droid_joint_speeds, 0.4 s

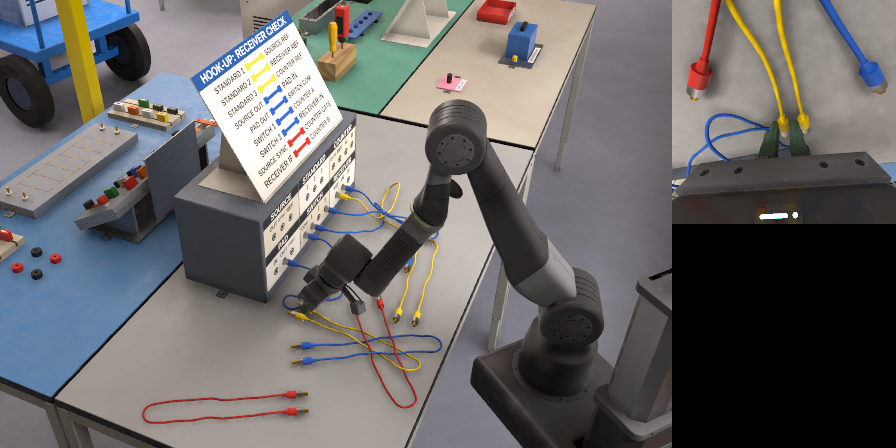R joints -53 42 108 -74 13 99, 436 390 19, 43 20 -88, -42 91 0, 14. Torso joints 451. Camera -656 863 1136, 72 -36 -60, -44 -90 0

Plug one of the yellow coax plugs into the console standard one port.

[-0.07, -0.24, -0.13, 1.12, 0.22, -1.11, 1.00, 0.000]
